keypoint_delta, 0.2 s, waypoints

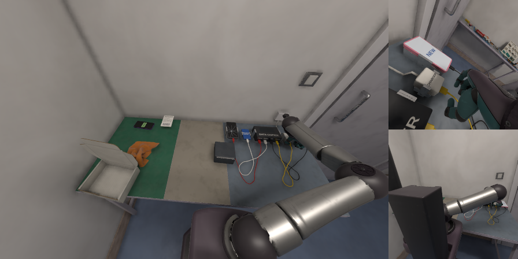R 621 674 491, 3 100 3, 99 -3 -12, 17, tips 18 25 107, 17 71 107, 7 42 73, -10 40 66, -22 39 59. Base. Camera 728, 0 73 68, 100 0 0

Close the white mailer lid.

R478452491482500499514500501t498489502i499509502m500501502r500500499l500500500 B500500500
